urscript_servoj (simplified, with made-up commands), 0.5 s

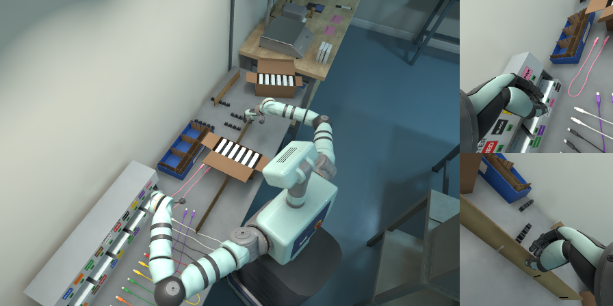R joints 52 73 -46 85 92 -53 21, 599 -373 66, 5 2 -100, 96 28 6, 13, tips 13 27 105, 20 52 105, 6 52 105. L joints 70 108 -54 125 107 -64 52, 446 338 222, 0 0 -100, -98 17 0, 13, tips 13 -27 105, 20 -53 105, 6 -53 106. Torso joints 237. Base. Camera -109 533 1348, 39 -43 -81, -70 -71 3
right: servoj([0.9144, 1.2745, -0.8020, 1.4869, 1.6054, -0.9288, 0.3662])
right: rq_move(214)
right: set_thumb([0.013, 0.027, 0.105])
right: set_index([0.020, 0.052, 0.105])
right: set_middle([0.006, 0.052, 0.105])
left: servoj([1.2290, 1.8820, -0.9401, 2.1852, 1.8592, -1.1184, 0.9100])
left: rq_move(213)
left: set_thumb([0.013, -0.027, 0.105])
left: set_index([0.020, -0.053, 0.105])
left: set_middle([0.006, -0.053, 0.106])
set_torso([0.237])
set_base([0.000, 0.000, 0.0000])

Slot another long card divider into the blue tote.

right: servoj([0.9054, 1.2608, -0.8084, 1.4756, 1.5875, -0.9194, 0.3609])
right: rq_move(217)
right: set_thumb([0.013, 0.029, 0.104])
right: set_index([0.020, 0.051, 0.105])
right: set_middle([0.006, 0.051, 0.105])
left: rq_move(212)
left: set_thumb([0.013, -0.026, 0.105])
set_base([0.000, 0.000, -0.0003])
